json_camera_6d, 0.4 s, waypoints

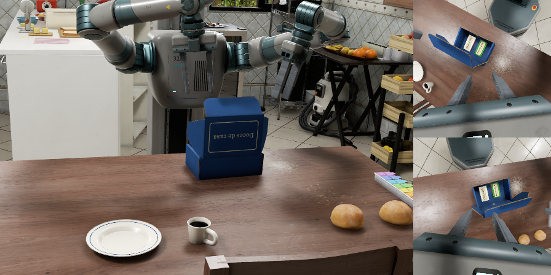R -23 -151 1653, 8 93 37, 99 -6 -9, 60. L 235 -135 1708, -30 93 23, 56 -3 83, 60. Base. Camera 672, 5 -95 -32
{"right": {"position": [-0.023, -0.151, 1.653], "rotation": [0.062, -0.372, 0.926, 0.994, -0.056, -0.089], "gripper": 0.060}, "left": {"position": [0.235, -0.135, 1.708], "rotation": [-0.774, -0.378, 0.508, 0.557, -0.026, 0.830], "gripper": 0.060}, "base": [0.000, 0.000, 0.000]}

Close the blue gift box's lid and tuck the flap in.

{"right": {"position": [-0.054, -0.119, 1.618], "rotation": [0.323, -0.430, 0.843, 0.926, -0.043, -0.376], "gripper": 0.060}, "left": {"position": [0.235, -0.133, 1.708], "rotation": [-0.774, -0.378, 0.508, 0.557, -0.026, 0.830], "gripper": 0.060}, "base": [0.000, 0.000, 0.000]}
